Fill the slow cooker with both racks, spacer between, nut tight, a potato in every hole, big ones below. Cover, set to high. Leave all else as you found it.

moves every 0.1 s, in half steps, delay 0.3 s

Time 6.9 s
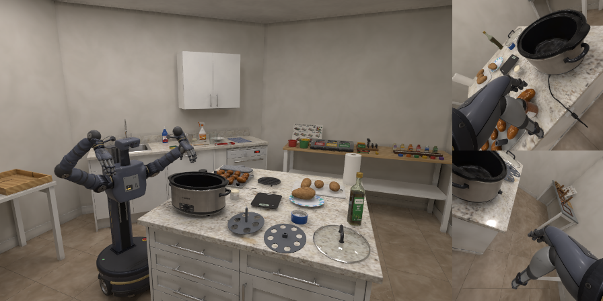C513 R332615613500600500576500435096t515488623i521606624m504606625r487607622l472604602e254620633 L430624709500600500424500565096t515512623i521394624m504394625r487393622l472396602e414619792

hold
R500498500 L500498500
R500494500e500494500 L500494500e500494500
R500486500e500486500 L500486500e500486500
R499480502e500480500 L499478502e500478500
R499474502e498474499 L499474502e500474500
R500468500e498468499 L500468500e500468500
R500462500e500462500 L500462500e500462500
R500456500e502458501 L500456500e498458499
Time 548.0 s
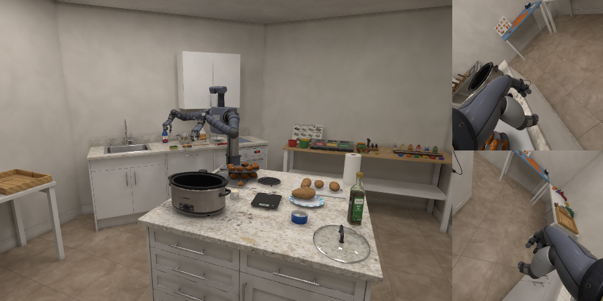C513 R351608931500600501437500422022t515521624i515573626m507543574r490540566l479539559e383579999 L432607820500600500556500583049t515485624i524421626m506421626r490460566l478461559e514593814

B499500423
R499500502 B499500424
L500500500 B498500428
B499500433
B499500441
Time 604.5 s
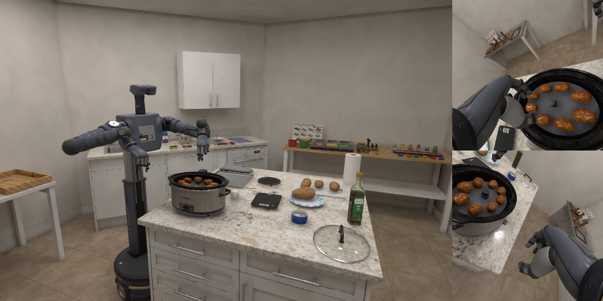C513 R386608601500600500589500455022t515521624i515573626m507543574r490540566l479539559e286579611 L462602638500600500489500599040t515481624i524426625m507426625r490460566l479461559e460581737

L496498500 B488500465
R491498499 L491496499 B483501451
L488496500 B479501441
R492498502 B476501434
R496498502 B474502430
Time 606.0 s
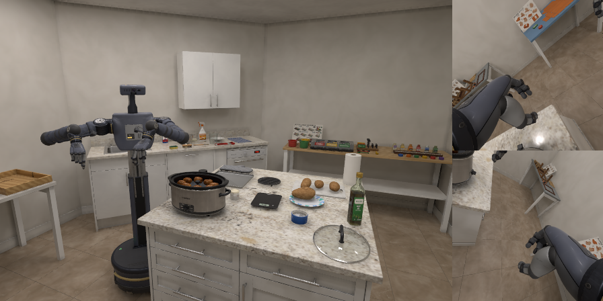C513 R293608618500600500555500416022t515521624i515573626m507543574r490540566l479539559e212579675 L377601612500600500541500591040t515481624i524426625m507426625r490460566l479461559e427581698

B517500474
L494502494 B523500464
R493502496 B528499454
B534498445
L497500498 B539498438
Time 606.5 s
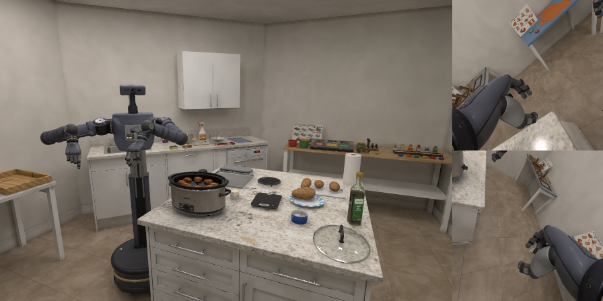C513 R287608616499600500550500413022t515521624i515573626m507543574r490540566l479539559e209579678 L371602604500600499546501589040t515481624i524426625m507426625r490460566l479461559e424581690

B543498434
L499502497 B546497428
R498502499 B549497423
B551496421
R495500501 B551496420
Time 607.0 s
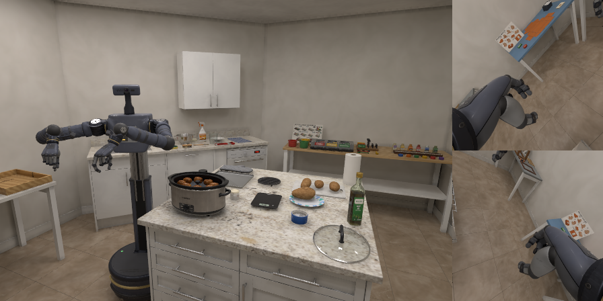C513 R258608607499600500529500404022t515521624i515573626m507543574r490540566l479539559e197579685 L337602577500600500565500576040t515481624i524426625m507426625r490460566l479461559e410581651

B550496421
B549496424
B548496427
B545497432
B541497438
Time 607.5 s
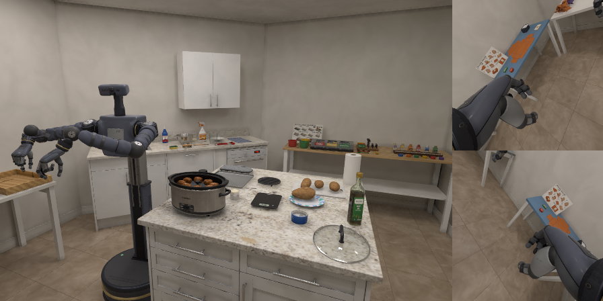C513 R218608606500600500499500400022t515521624i515573626m507543574r490540566l479539559e184579699 L285602553500600500585500553040t515481624i524426625m507426625r490460566l479461559e377581603

R502500501 B536498445
B531498453
L505496503500500500500 B525498462
R505496503 B518499471
B512499483
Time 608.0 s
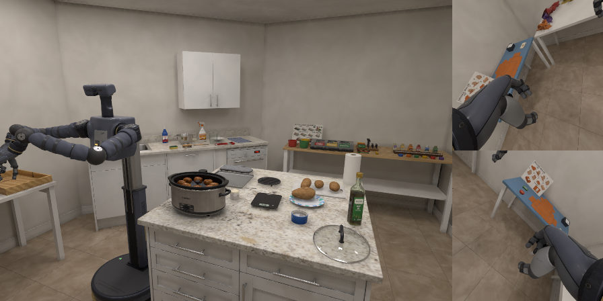C513 R187608613500600500476500403022t515521624i515573626m507543574r490540566l479539559e176579713 L239602546500600500595500532040t515481624i524426625m507426625r490460566l479461559e338581571

R507496500 L509498501 B506499492
R505498499 L507498500 B502499499
B503499502
B506499505
B510499508
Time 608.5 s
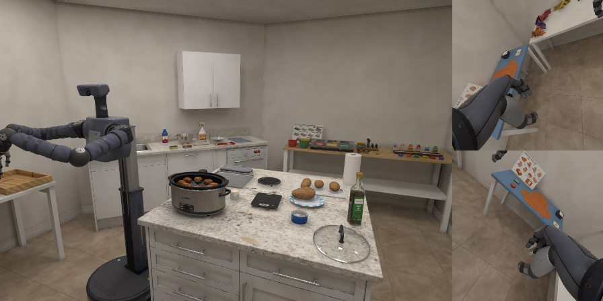C513 R178608617500600500468500405022t515521624i515573626m507543574r490540566l479539559e174579718 L225602546500600500597500524040t515481624i524426625m507426625r490460566l479461559e322581562

B513499512
B516499515
B519500519
B522500522
L503500499 B525500524
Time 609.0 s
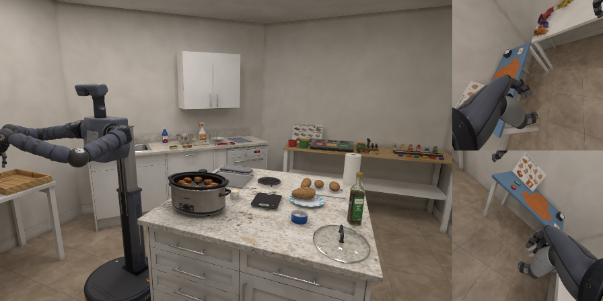C513 R177608610500600500470500405022t515521624i515573626m507543574r490540566l479539559e171579712 L225602540500600500596500526040t515481624i524426625m507426625r490460566l479461559e322581558

R499500497 B528500527
L499502497 B532501531
B534501534
B537501535
R504500498 B539501537
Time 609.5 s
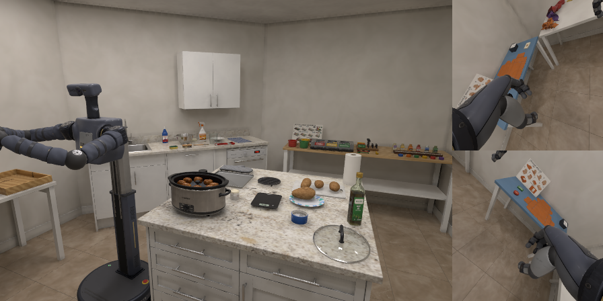C513 R176608589500600500477500403022t515521624i515573626m507543574r490540566l479539559e163579691 L229602523500600500594500533040t515481624i524426625m507426625r490460566l479461559e324581549

B542502540
L500500500500498500500 B544502542
B547502542
B550503543
B552503546
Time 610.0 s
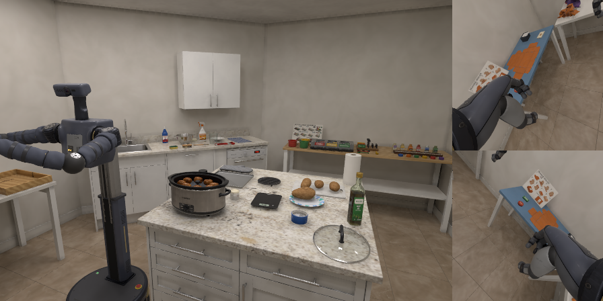C513 R178608555500600500490500401022t515521624i515573626m507543574r490540566l479539559e153579656 L239602496500600500589500545040t515481624i524426625m507426625r490460566l479461559e330581534

B554503546
B556503546
L503500499 B558504548
L503500499 B559504549
B561504548
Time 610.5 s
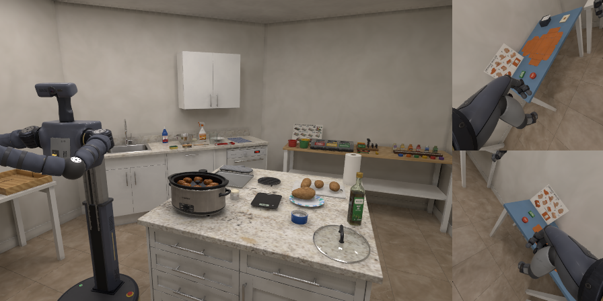C513 R187608510500600500506500400022t515521624i515573626m507543574r490540566l479539559e146579607 L257602462500600500580500560040t515481624i524426625m507426625r490460566l479461559e340581515

B563504548
B565504550
B566504552
B567504553
B569504554
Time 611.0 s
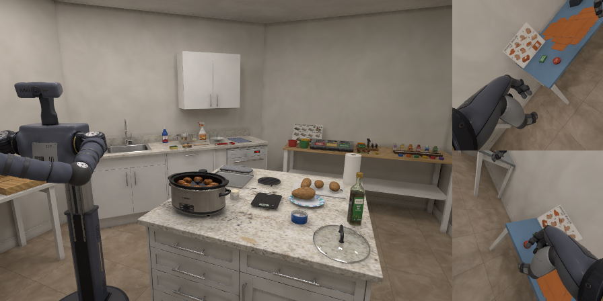C513 R207608460500600500525500403022t515521624i515573626m507543574r490540566l479539559e148579548 L286602427500600500567500574040t515481624i524426625m507426625r490460566l479461559e357581495

R504498500 B570504555
B570504556
B571505557
B572505557
B572504556
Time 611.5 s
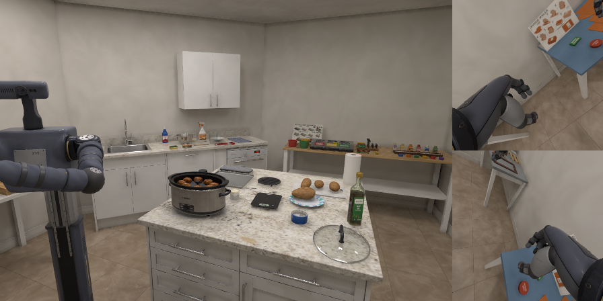C513 R240608410500600500545500411022t515521624i515573626m507543574r490540566l479539559e163579483 L323602394500600500550500587040t515481624i524426625m507426625r490460566l479461559e378581476

B572504556
B573505559
B573505559
B573505557
B573505557
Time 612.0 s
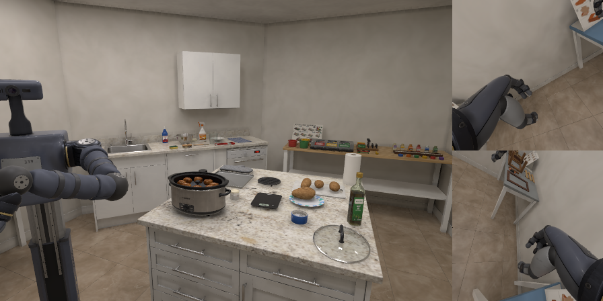C513 R285608366500600500564500423022t515521624i515573626m507543574r490540566l479539559e194579421 L370602369500600500529500596040t515481624i524426625m507426625r490460566l479461559e405581461

B573504557
B572504555
B572504556
B571504556
B570504554
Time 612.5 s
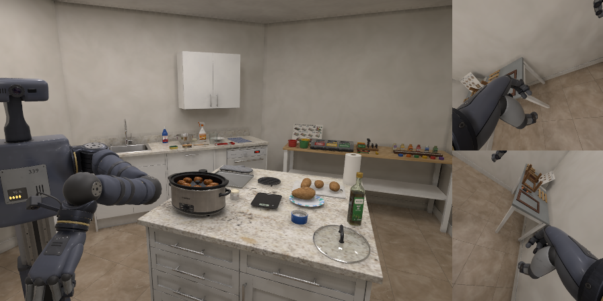C513 R341608333500600500580500440022t515521624i515573626m507543574r490540566l479539559e240579365 L423602356500600500507500600040t515481624i524426625m507426625r490460566l479461559e435581454

B569504553
B569504552
B567503552
B566503550
B565503550
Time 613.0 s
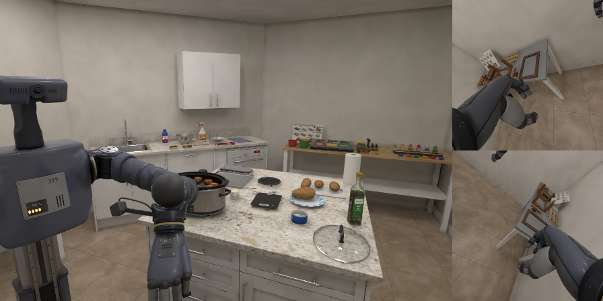C513 R401608314500600500591500459022t515521624i515573626m507543574r490540566l479539559e294579322 L475602354500600500484500599040t515481624i524426625m507426625r490460566l479461559e466581453

B563503549
B561503548
B560502546
B558502544
B556502544
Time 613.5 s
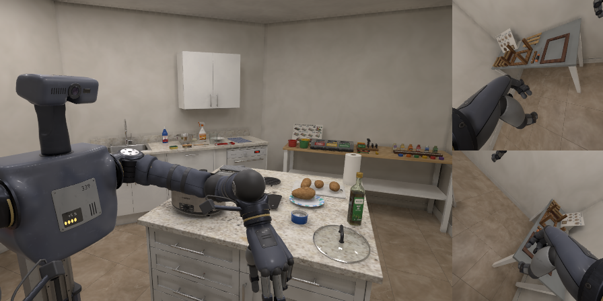C513 R457608308500600500598500479022t515521624i515573626m507543574r490540566l479539559e352579295 L522602363500600500465500593040t515481624i524426625m507426625r490460566l479461559e493581457

B554502544
B552502541
B549502539
R497498501 B547502537
B545502535
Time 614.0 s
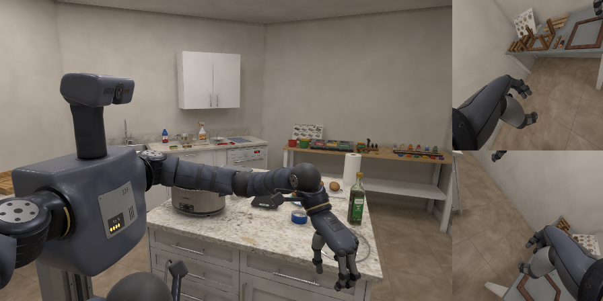C513 R507608313500600500600500496022t515521624i515573626m507543574r490540566l479539559e406579281 L561602378500600500449500586040t515481624i524426625m507426625r490460566l479461559e516581466

B543501533
B540501531
B537501530
B534501527
L497498501 B532501524
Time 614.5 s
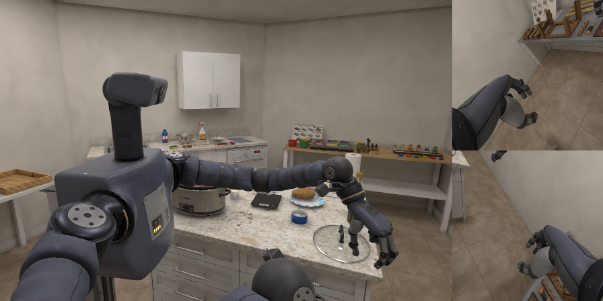C513 R545608322500600500599500510022t515521624i515573626m507543574r490540566l479539559e452579277 L590602395500600500437500578040t515481624i524426625m507426625r490460566l479461559e534581476

B529501522
B526501520
B523500517
R496500500 L497498498 B520500515
B517500514
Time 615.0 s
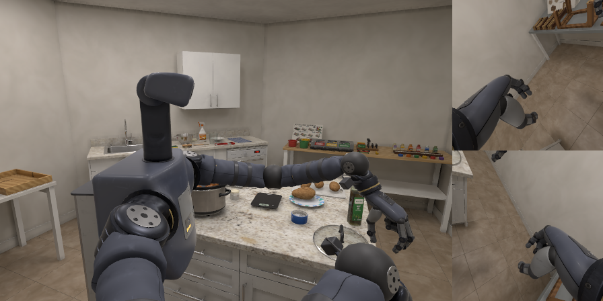C513 R572608333500600500598500520022t515521624i515573626m507543574r490540566l479539559e485579278 L609602410500600500429500571040t515481624i524426625m507426625r490460566l479461559e545581485

R497498498 B514500512
B511500510
B508500508
B505500506
hold
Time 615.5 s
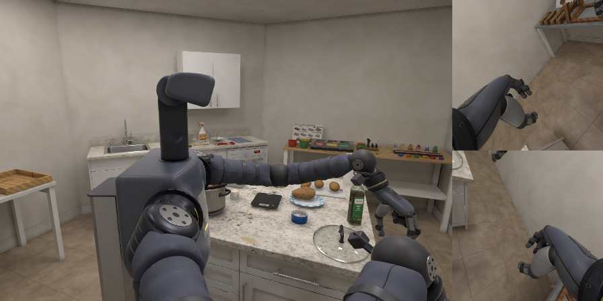C513 R585608339500600500597500525022t515521624i515573626m507543574r490540566l479539559e502579280 L618602417500600500426500567040t515481624i524426625m507426625r490460566l479461559e551581490

B504500509
B511500521
R502500504 L502502504 B519501535
R511504509 L511506509 B527501545
B533502554
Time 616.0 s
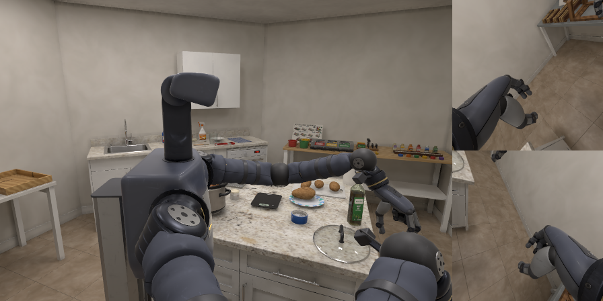C513 R589608342500600500596500528022t515521624i515573626m507543574r490540566l479539559e508579281 L620601421500600500424500565040t515481624i524426625m507426625r490460566l479461559e553581492

L506504506 B537502562
B540502568
L495498501 B542503571
R496498502 L496498502 B542503573
B540503569
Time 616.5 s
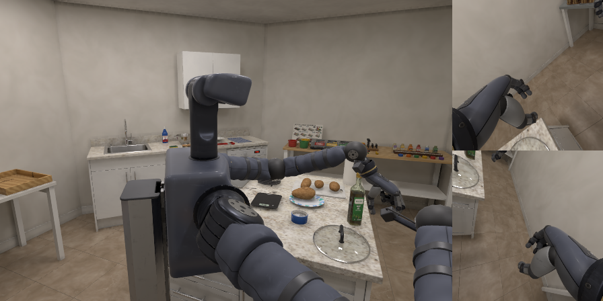C513 R619608373500600500588500547022t515521624i515573626m507543574r490540566l479539559e547579295 L633602457500600500412500548040t515481624i524426625m507426625r490460566l479461559e551581510

B537502563
B532502556
B526501546
R494496494 B519501534
R495496493 L497496494 B512501520
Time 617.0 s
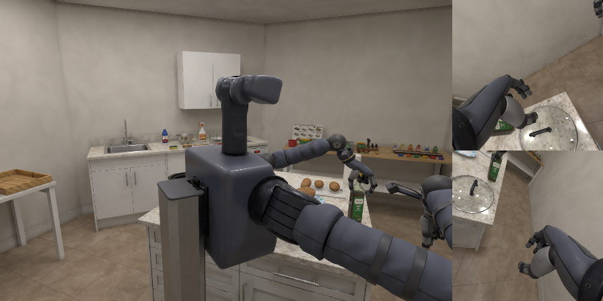C513 R645608420500600499573501568022t515521624i515573626m507543574r490540566l479539559e597579326 L637602505500600500403500524040t515481624i524426625m507426625r490460566l479461559e544581535

hold
R498498492 L501496491
L498496492
hold
hold
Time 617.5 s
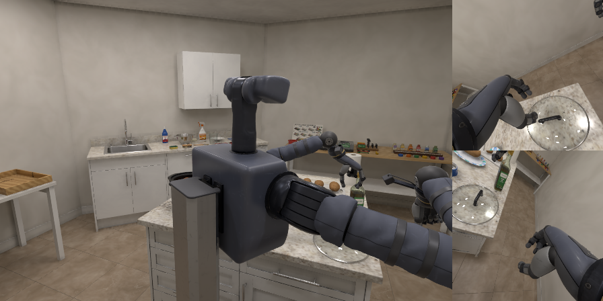C513 R651608436500600499567501574022t515521624i515573626m507543574r490540566l479539559e615579342 L636602520500600500401500516040t515481624i524426625m507426625r490460566l479461559e540582544

hold
hold
hold
hold
L501512510500502500500t500501500i500499500m500499500
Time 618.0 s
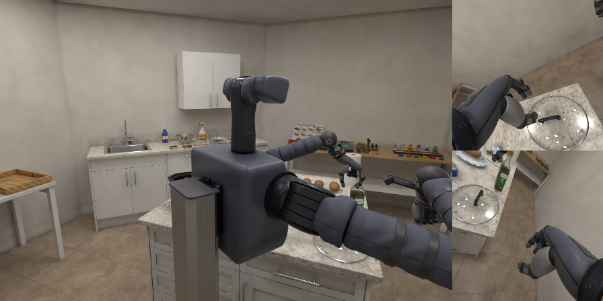C513 R650608436500600499567500574022t515521624i515573626m507543574r490540566l479539559e614579342 L635602520500600500401500515040t515481624i524426625m507426625r490460566l479461559e539581544

L506530526t500502500i500498500m500498500
L508552542500504500500
L508568546500506500500t500502500i500498500m500498500
L506582541
L507588532501504498500
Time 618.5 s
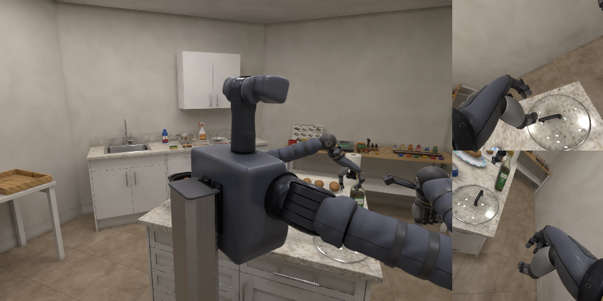C513 R650608436500600500567500574022t515521624i515573626m507543574r490540566l479539559e614579342 L636606523500600500401500517042t515482624i524425625m507425625r490460566l479461559e539583544

L504594521
L502596513
L500592507500500500500
L501584503
L500564500
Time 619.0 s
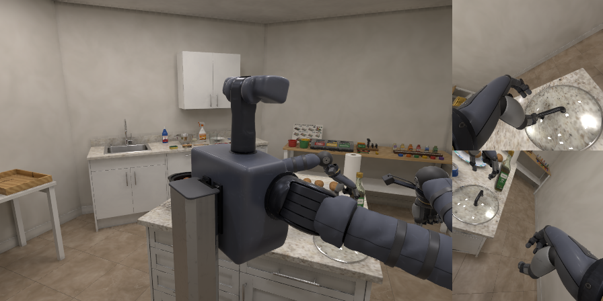C513 R650608436500600500567500574022t515521624i515573626m507543574r490540566l479539559e614579342 L637630532500600500402500520045t515483624i524423625m507423625r490460566l479461559e536593542

L500542500e499512495
L499520502
hold
hold
hold
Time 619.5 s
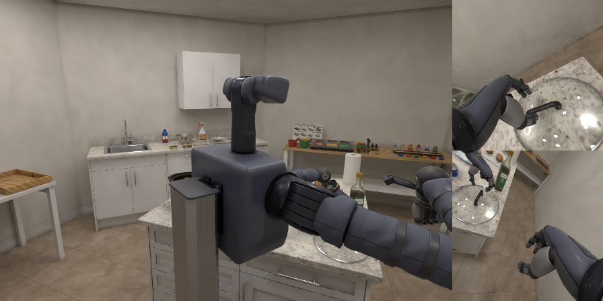C513 R650608436500600500567500574022t515521624i515573626m507543574r490540566l479539559e614579342 L638648533500600500402500521045t515483624i524423625m507423625r490460566l479461559e535601539

L500512500500502500500t500499500i500501500m500501500
L500528500t500498500i500503500m500503500
L499542502498502499500t500494500m500502500
L501548503t500498500
L500548500500502500500t500493500i499503500m500503500r500500499
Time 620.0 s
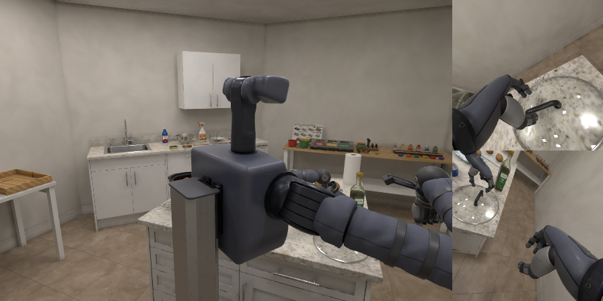C513 R650608436500600500567500574022t515521624i515573626m507543574r490540566l479539559e614579342 L638650533500600500402500521044t515483624i524424625m507423625r490460566l479461559e535601539

L500540500t500502500i500499500m500500501r500500501
L500532500t500502500i500499500
L498526499m500499500r500500501
L498514499
hold
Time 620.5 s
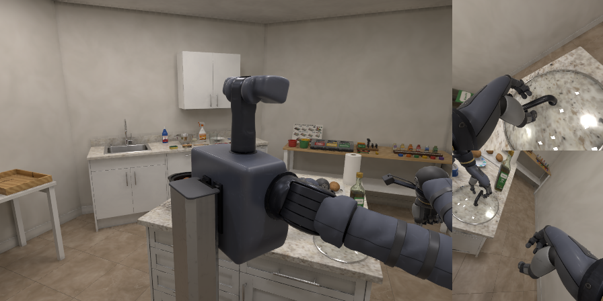C513 R650608436500600500567500574022t515521624i515573626m507543574r490540566l479539559e614579342 L638661533500600500403500523037t515478624i523427625m507426625r490460566l479461559e536605535

hold
Lt500496500i500504500m500504500
Lt500495500i500505500m500505500
Li500505500
Lt500496500i500505500m500505500
Lt500496500i500505500m500505500
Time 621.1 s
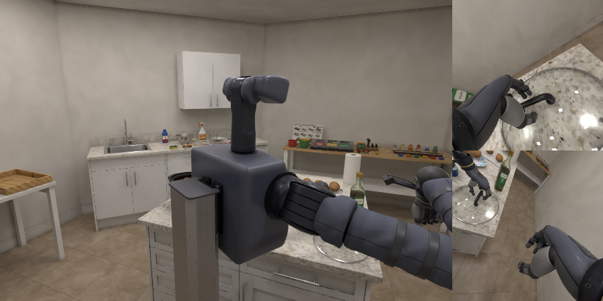C513 R650608436500600500567500574022t515521624i515573626m507543574r490540566l479539559e614579342 L637664533500600500403500523037t515479624i524427625m507428625r490460566l479461559e536607534

Li500505500m500505500
Lt500496500i500505500m500505500
Lt500496500i500505500m500505500
Lt500496500i500505500m500505500
Lt500496500i500505500m500505500
